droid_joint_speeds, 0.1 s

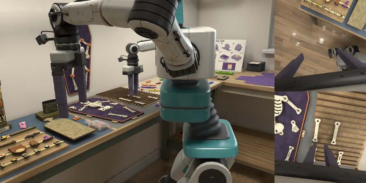R joints 69 89 -75 122 86 -85 64, 340 -402 58, 1 0 -100, -51 -86 0, 28. L joints -13 117 27 114 118 -90 34, 360 362 237, 0 0 -100, 0 -100 0, 128. Torso joints 324. Base. Camera 31 1057 478, 19 -95 -27, -98 -18 -4

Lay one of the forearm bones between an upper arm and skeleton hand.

[0.57, 0.91, -0.85, 0.40, 0.00, 0.32, -0.50, 0.78, 0.01, 0.02, 0.02, -0.02, 0.03, -0.02, -0.01, 0.00, -0.012, 0.000, 0.000, 0.00]
